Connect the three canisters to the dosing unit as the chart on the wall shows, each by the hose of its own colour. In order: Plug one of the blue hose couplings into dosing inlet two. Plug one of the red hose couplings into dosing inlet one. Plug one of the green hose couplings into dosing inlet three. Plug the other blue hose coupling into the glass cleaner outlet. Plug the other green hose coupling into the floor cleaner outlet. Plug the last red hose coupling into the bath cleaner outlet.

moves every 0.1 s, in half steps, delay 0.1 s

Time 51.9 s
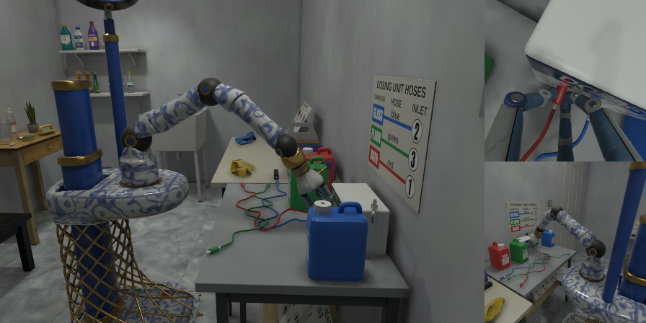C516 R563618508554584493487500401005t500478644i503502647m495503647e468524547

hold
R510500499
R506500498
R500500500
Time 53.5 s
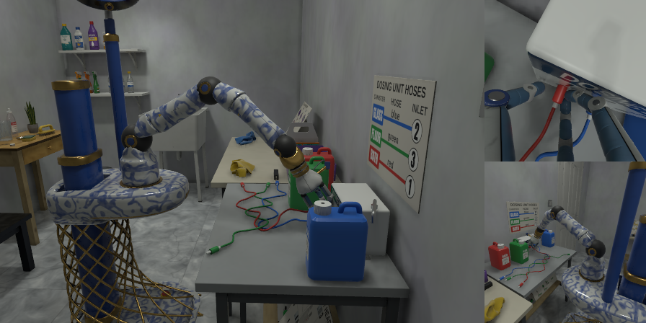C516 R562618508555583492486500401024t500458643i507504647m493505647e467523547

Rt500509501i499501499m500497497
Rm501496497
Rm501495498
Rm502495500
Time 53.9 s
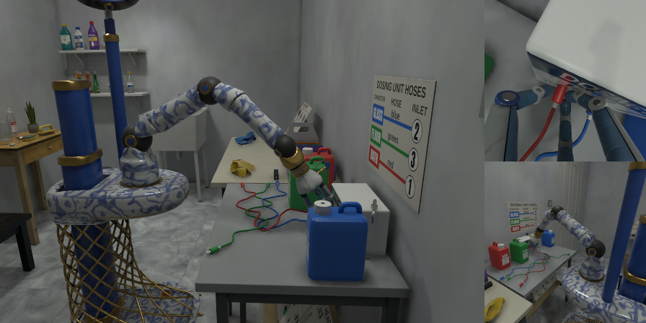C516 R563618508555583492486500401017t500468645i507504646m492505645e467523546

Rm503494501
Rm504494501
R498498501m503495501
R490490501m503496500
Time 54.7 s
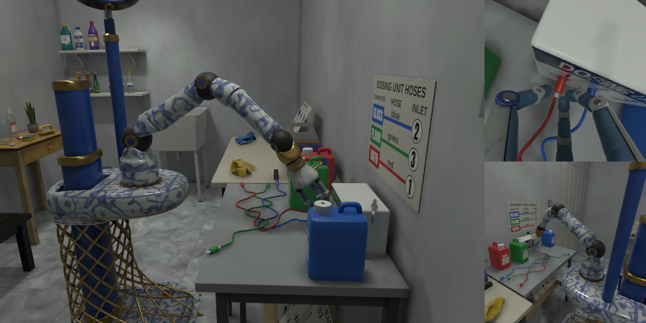C516 R557613508551585491477503403015t500469645i508504647m494501646e465518550

R458476498510532514500t500498502
R456478498511534516500m500501500
R455482494510534514500
R454486492508534514500t500499500
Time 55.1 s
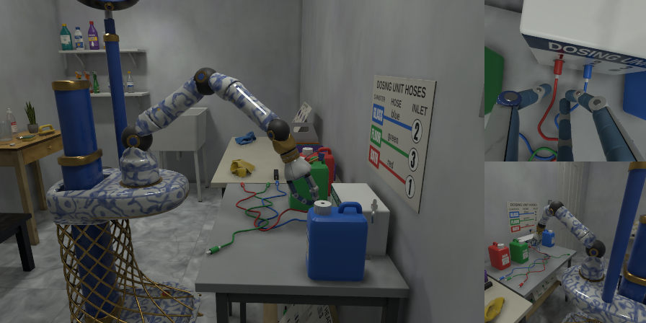C516 R547609508540591487454508411018t500467647i508504647m493504646e463515558

R452490491508536514500
R452492491506536513500
R453494488506536513500
R453496488506536513500
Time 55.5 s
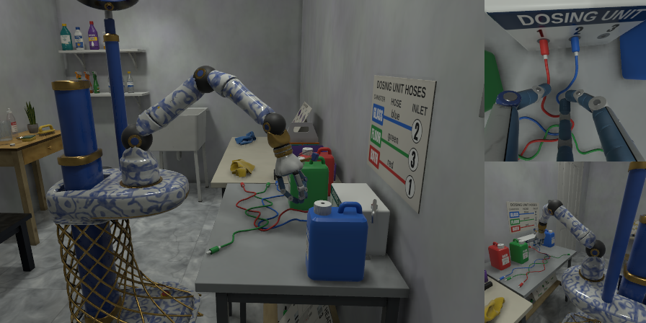C516 R538607506530594484435507424018t500466647i508504647m493504646e462514563

R454498486504534513500
R454498484501536512500e507512525
R454500484501536512500
R454502484501536510500
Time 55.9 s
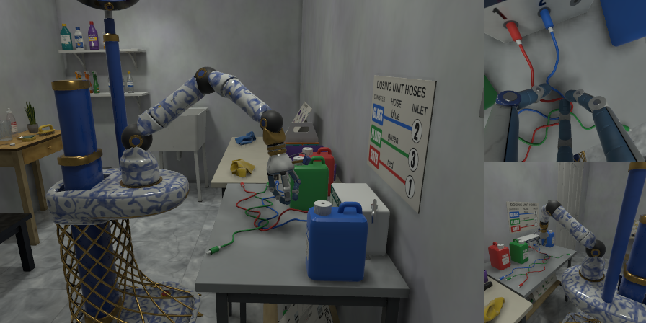C516 R527607503517597480417503444018t500466647i508504647m493504646e463515567

R455502482499536511500
R455502482497536511500
R458504483497536511500
R457506481496536509500
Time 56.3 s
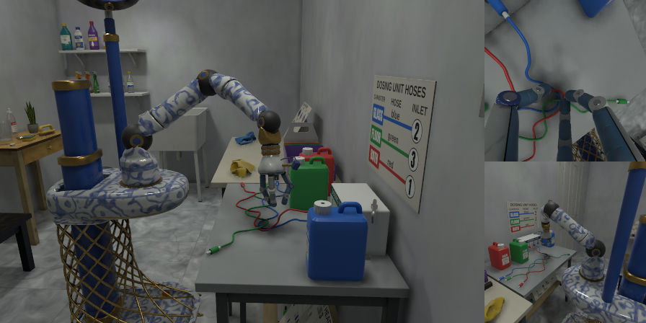C516 R517608499504597477405496469018t500466647i508504647m493504646e464518570

R457508479495534510500
R455508480495534510500
R457508481495536510500
R459508480492536509500
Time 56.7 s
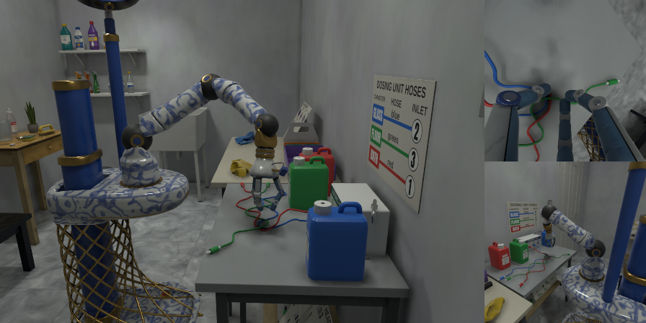C516 R507609494491596475401489495018t500466647i508504647m493504646e466522572

R459508479490534509500
R459510479490534509500
R458512477488534510500
R459512479488534508500
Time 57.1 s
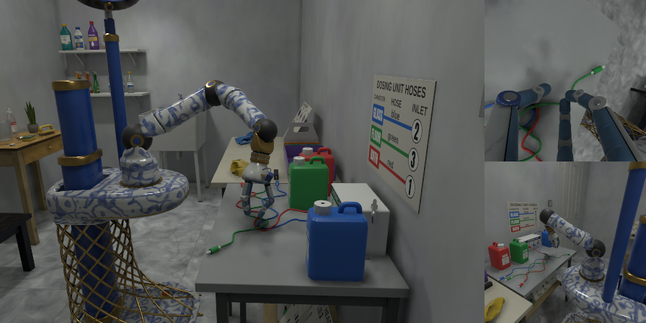C516 R498611490478593472404483522018t500466647i508504647m493504646e470527573

R459514479488534508500
R460514476486534508500
R462516476484532509500
R460518478483532507500
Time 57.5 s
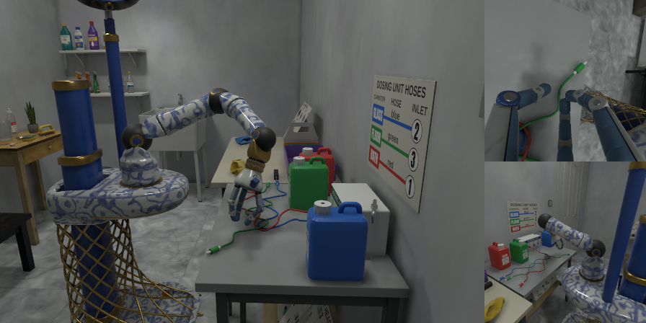C516 R488615484463588470415481550018t500466647i508504647m493504646e474537572

R462518477483532507500
R467520480485528506500
R475518484485522506500
R482516488489518505500
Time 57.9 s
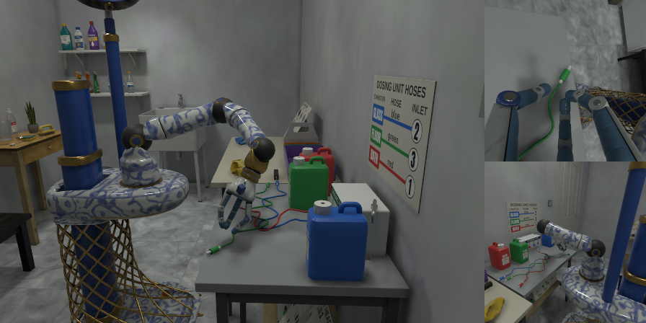C516 R481619480454583470427484567018t500466647i508504647m493504646e476543571

R488512493492512502500
R493508496496506501500
hold
hold
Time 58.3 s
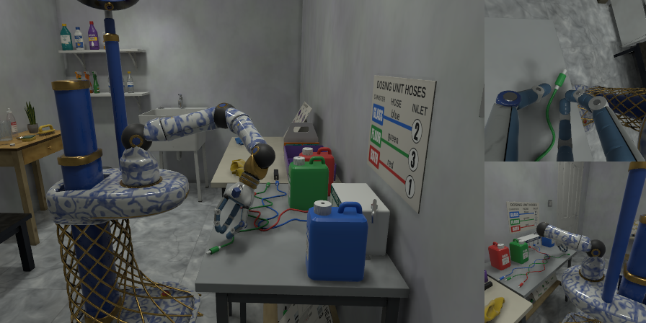C516 R478621479450581469433486573018t500466647i508504647m493504646e478548570

hold
R493510498
R485522492
R480530487501500498500
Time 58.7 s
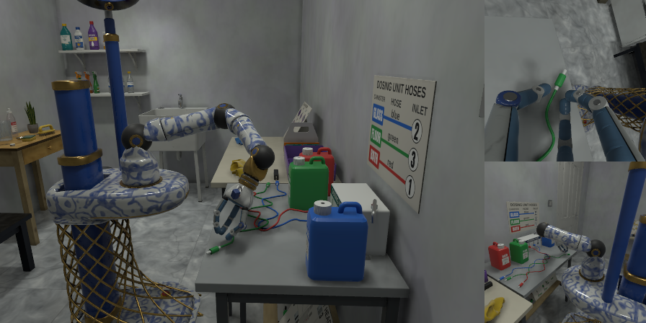C516 R477623478450581469433486573018t500466647i508504647m493504646e478549570

R478534488
R480534489502500499500e504518493
R483528490
R487520491
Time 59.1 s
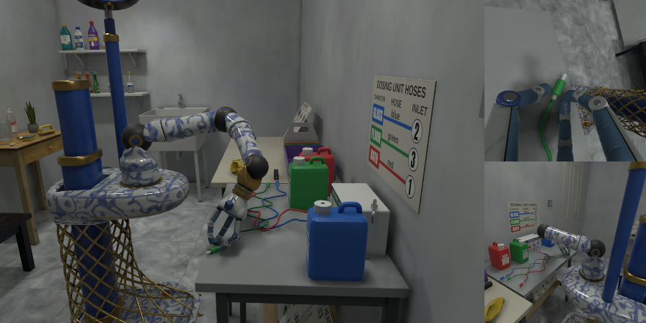C516 R473629476450582470433486573018t500466647i508504647m493504646e479552568

R490514495
R495508497
Rt500499501
hold
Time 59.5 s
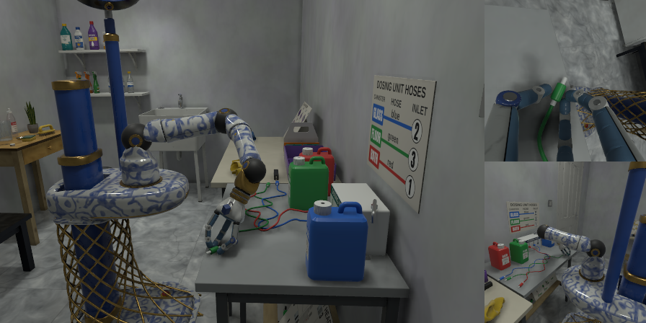C516 R472631475451582470433487573017t500467646i508504647m493504646e479553567

Rt500498502
Rt500501501i497498500m502499500
Rt500504500i496498499m504498500
Rt500504500
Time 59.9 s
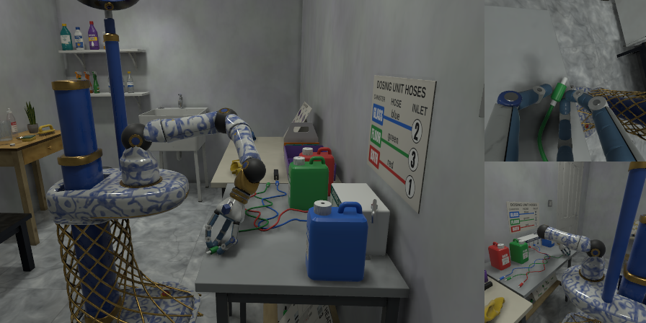C516 R472631475451582469432487573016t500468646i507504647m493503647e479553568

Rt500504500
Rt500504500i497499499
Rt500504501
Rt500506498i489495493m511495493
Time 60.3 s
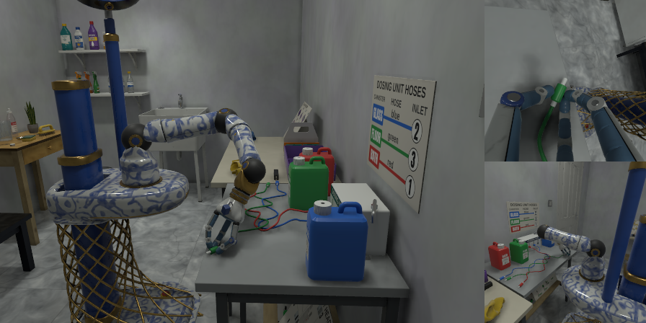C516 R471631475451582469433487573013t500472646i507503648m494503648e479553567

Rt500520491i472485476m528484476
Rt500533480i460478456m540478455
Rt500535478i459478450m542477449
Ri459478451
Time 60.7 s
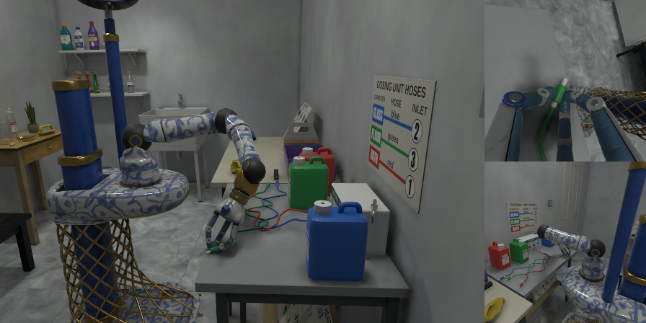C516 R471632475451582470433486573007t500476644i505501646m496502646e479553567

hold
Rt500532480
hold
R501490502
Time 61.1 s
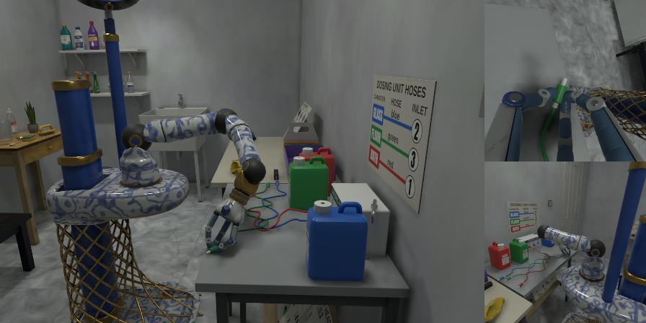C516 R471632475450582470433486573006t500477644i505501646m496502646e479553567

R502478501502498499500
R502470499506492498500t500530483i460479455m539477454
R504468499510486497500t500525487i464481464m535479463
R508464500511480495500t500522489i467482469m533481468
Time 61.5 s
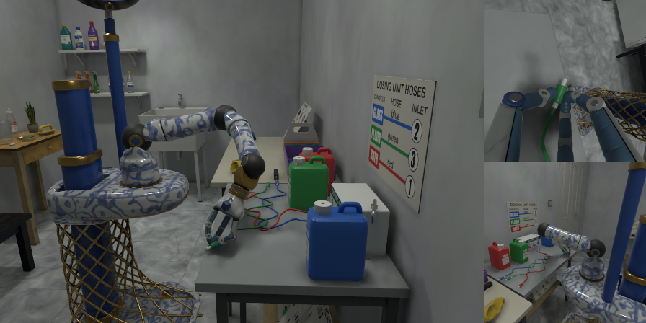C516 R472627475452583471430485570006t500477644i505501646m496502646e478550567

R513460501515474494500
R519458501517470493500
R525458499517468493500t500524488i465482466m535480465
R532462501515466494500t500528485i462480460m538478459
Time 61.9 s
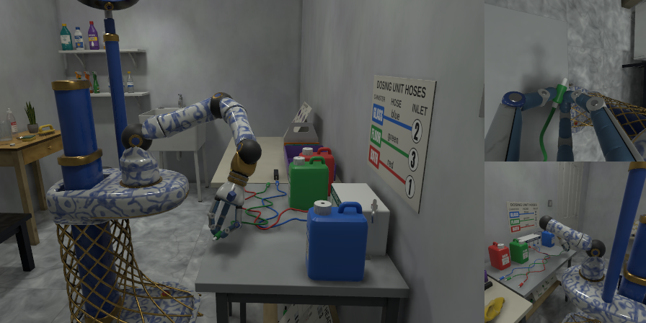C516 R475619475463588471417482552007t500476644i505501646m496502646e475538567

R538468502514466492500t500531482i460478454m540477453
R542476501514466492500t500532480i459478450m541476449
R546480499514464492500
R546486501512464490500i459478451
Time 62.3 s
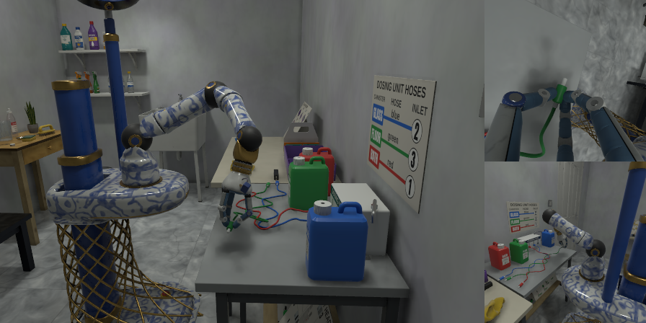C516 R484613475475593473405482527006t500477644i505501646m496502646e471528564

R548488501510464491500
R548492501510464491500t500530483i460479455m539477454
R548496501507464490500t500530482i460478454m540477453
R548496501507464490500t500527485i462480460m537478459
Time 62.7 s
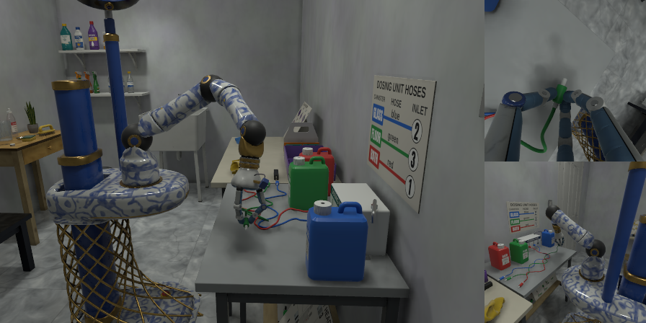C516 R495611475488596475401488499006t500477644i505501646m496502646e468522560

R548498501505464490500t500530482i460478454m540477453
R550500500505464488500t500527485i462480460m537478459
R548502501505462488500t500531482i460478454m540477453
R548502499503462489500t500532481i459478451m541476450
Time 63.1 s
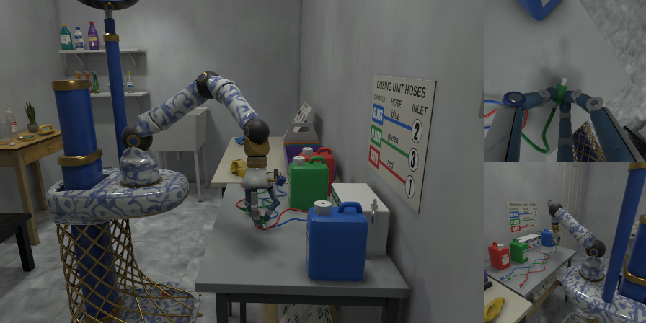C516 R506611476502597478404496472006t500477644i505501646m496502646e466519555

R548504501501464489500
R549504503501464487500
R548504501499462488500
R548504499499462488500
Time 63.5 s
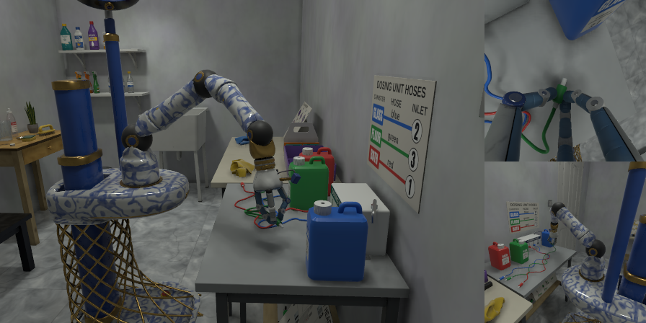C516 R519612476517597481418503444006t500477644i505501646m496502646e464517548

R548506501497464488500e497504476
R548506501496464487500e498506478
R548508501496464487500
R548508499494464485500
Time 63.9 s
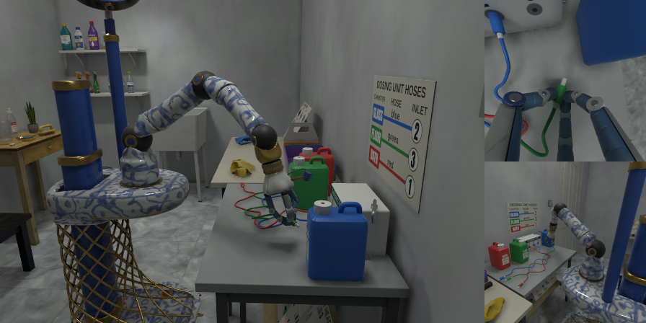C516 R528613476529595484434508425006t500477644i505501646m496502646e464518544

R548510501492464486500
R548510501492464486500
R548512499490466486500
R548512499489466484500
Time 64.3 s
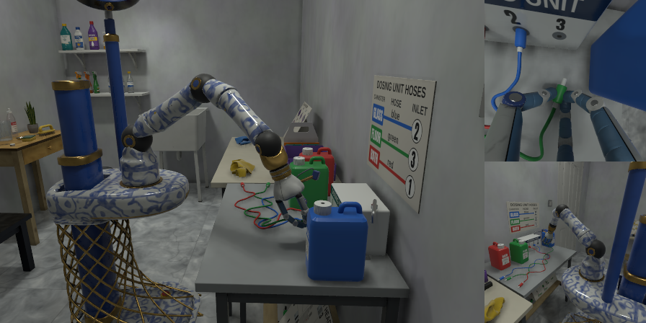C516 R539615476541590488457508410006t500477644i505501646m496502646e463521537

R546512499489466484500
R541512499490470486500
R535514498490476488500
R525512499491482490500
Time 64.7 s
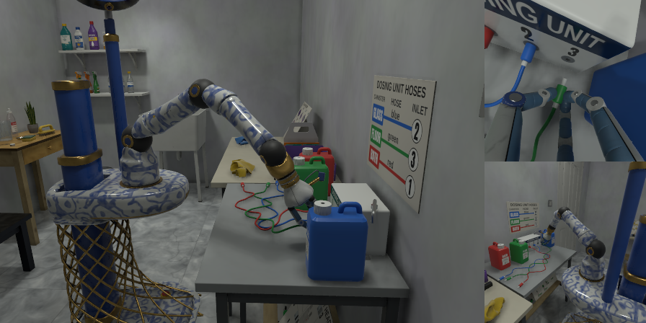C516 R549617476552585491479503402006t500477644i505501646m496502646e463524530

R516508499494486493500
R508504500t500530483i460479455m539477454
R504502499499498498500t500525487i464481464m535479463
Rt500522490i467482469m533481468
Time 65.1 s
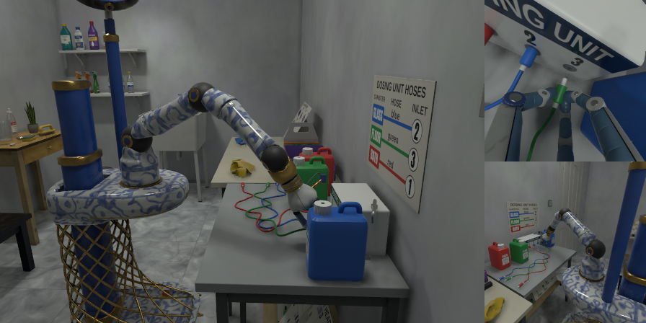C516 R552619476556583493487500401006t500477644i505501646m496502646e463527527

hold
R500498500
R508498500t500523489
R517498501500502500500
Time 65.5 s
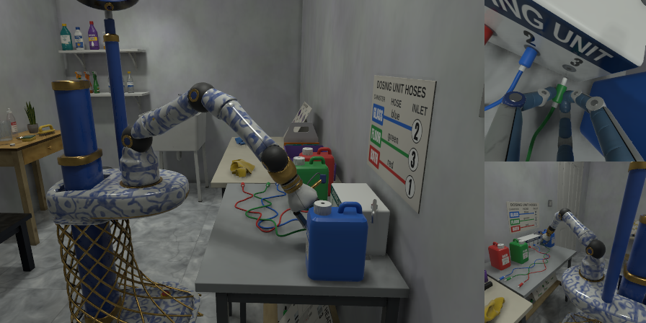C516 R553619476556582493487500401007t500476644i505501646m496502646e463527527

R517500501
R515498500
R508498500
hold
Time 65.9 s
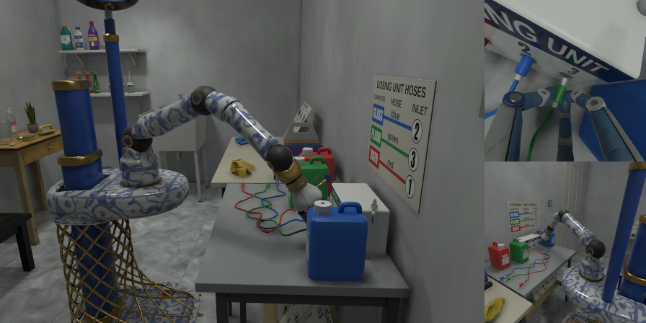C516 R556618476556582492486500401007t500476644i505501646m496502646e465530527

hold
R502500499501500502500
R504500499499498504500
R508500498499498504500
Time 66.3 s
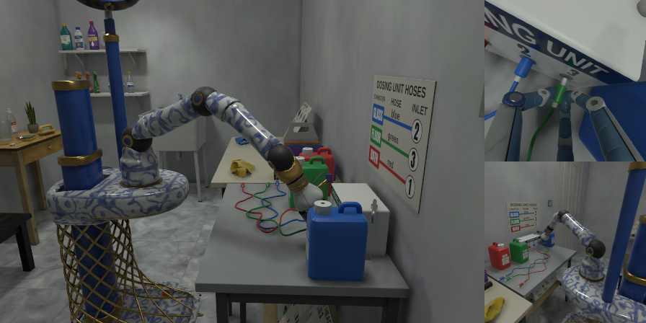C516 R557619476555583492486500401007t500476644i505501646m496502646e465530527

R512498497
R516498498
R516500499t500525487i465482466m535480465
R521500500t500529484i462480460m538479459
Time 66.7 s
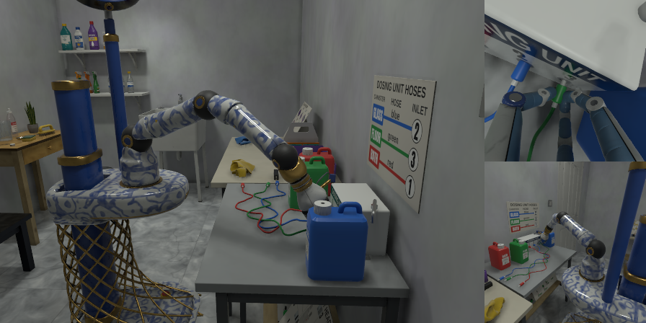C516 R558618475554584493487500401007t500476644i505501646m496502646e467533528

R523502500t500532481i460479454m540477452
R523500500t500533480i460478451m542477449
R525500499t500533480
R519502501
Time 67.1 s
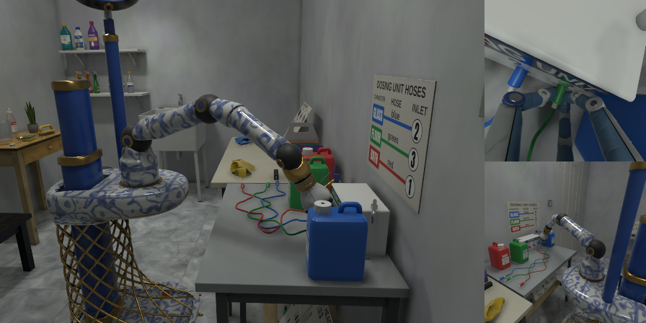C516 R561618475554584493487500401006t500477644i503501645m495502647e468537527

R515502500
R511502501
R504502501
R500502500i461478452
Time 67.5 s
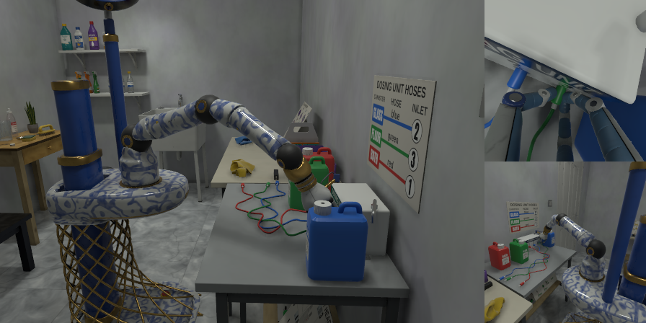C516 R561618475554584493487500401006t500477644i503501645m495502647e468537527

R496502501
R496502501
Ri460478451
hold
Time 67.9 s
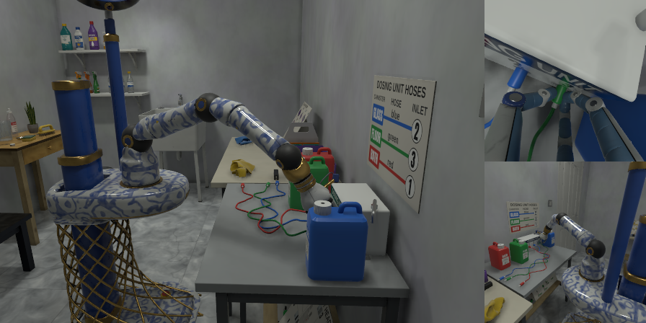C516 R561618475555583493487500401006t500477644i504501646m495502647e468535528

hold
Rt500496499i487494490m515492488
Rt500486500i503503501m498502500
Rt500482500
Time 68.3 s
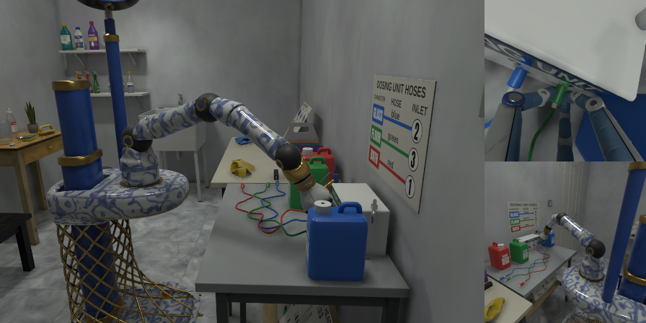C516 R561618475555583492487500401008t500474644i505500646m495501646e468535528

Rt500484499
Rt500498501
Rt500505502
Rt500508503
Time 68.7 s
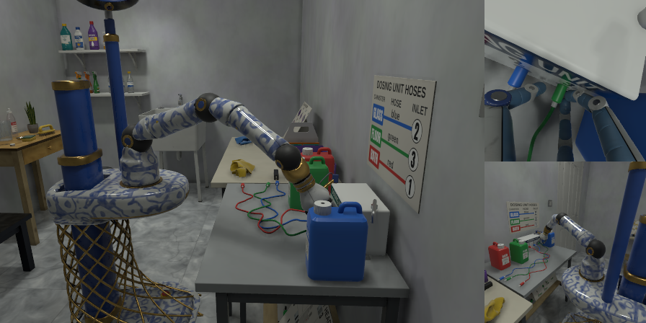C516 R561619475554584493487500401022t500460644i507504647m493504647e468535528

hold
hold
hold
hold
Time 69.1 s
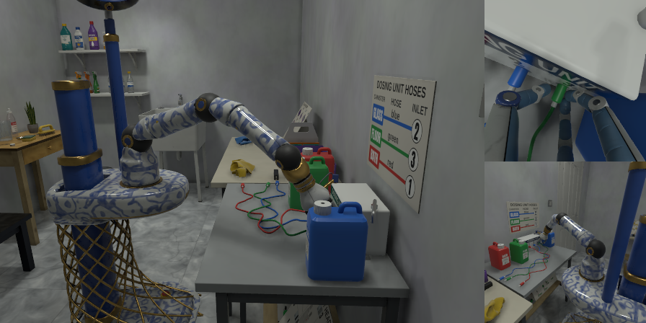C516 R561619475554584493487500401018t500466646i507504647m493504647e468535528

R488486503
R475470507500496500500
R459454518499488502500
R448446527498478507500
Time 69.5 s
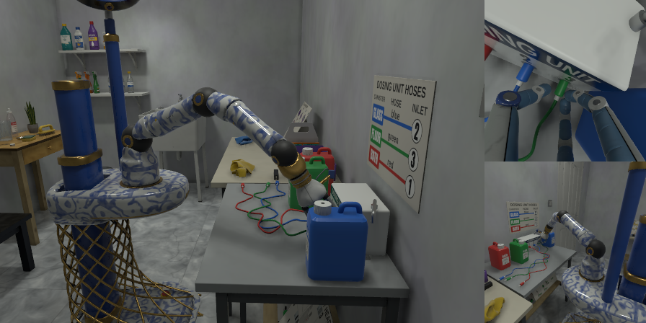C516 R557614477555584494489499401018t500466646i507504647m493504647e466531528

R440444546498472509500
R436446560498468509500
R438452574498466507500
R442460581498466507500
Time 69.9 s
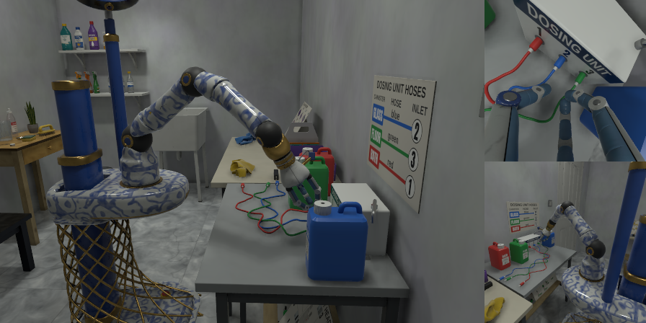C516 R544603488551586502510497401018t500466646i508504647m493504647e457515532

R448470588498466509500
R452476595498466509500
R459482597500466506500
R465488602501466504500
